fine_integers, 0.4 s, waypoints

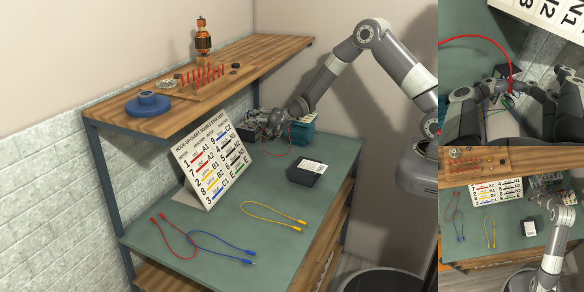R 784 -185 140, 76 -14 -63, 64 30 71, 3, tips 0 -16 158, 30 95 176, 0 11 160, -30 95 176. Base. Camera 160 1200 910, 47 -73 -49, -86 -51 -6
78403,-18550,14024,14182,18148,5090,327,0,-1564,15777,3034,9481,17645,0,1093,16040,-3034,9453,17640,0,0,0

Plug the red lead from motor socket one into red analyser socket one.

82494,-20361,16150,18560,11197,7322,0,0,16,14771,3034,9455,17656,0,-1422,14237,-3034,9442,17648,0,0,4
